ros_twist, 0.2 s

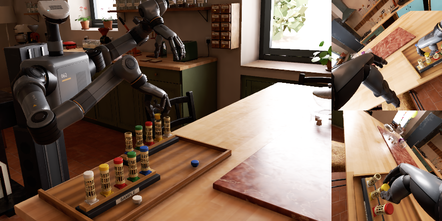R 543 -62 146, 0 0 -100, 91 42 0, 19, tips 17 29 124, 25 66 124, 6 64 125, -14 43 56. L 504 161 334, 0 0 -100, -97 26 0, 96, tips 17 13 122, 29 -106 123, 6 -107 125, -18 -107 121. Camera 1048 -1196 549, -37 88 -30, 93 37 -4

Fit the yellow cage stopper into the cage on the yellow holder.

right_twist: {linear: {x: 0.004, y: -0.009, z: -0.022}, angular: {x: 0.00, y: 0.00, z: 0.00}}
right_gripper: {position: 0.005}
right_thumb: {thumb_x: 0.000, thumb_y: 0.000, thumb_z: 0.000}
right_index: {index_x: 0.000, index_y: 0.000, index_z: 0.000}
right_middle: {middle_x: 0.000, middle_y: 0.000, middle_z: 0.000}
right_ring: {ring_x: 0.000, ring_y: 0.000, ring_z: 0.000}
left_twist: {linear: {x: 0.000, y: 0.000, z: 0.000}, angular: {x: 0.00, y: 0.00, z: 0.00}}
left_gripper: {position: 0.096}
left_thumb: {thumb_x: 0.000, thumb_y: 0.000, thumb_z: 0.000}
left_index: {index_x: 0.000, index_y: 0.000, index_z: 0.000}
left_middle: {middle_x: 0.000, middle_y: 0.000, middle_z: 0.000}
left_ring: {ring_x: 0.000, ring_y: 0.000, ring_z: 0.000}
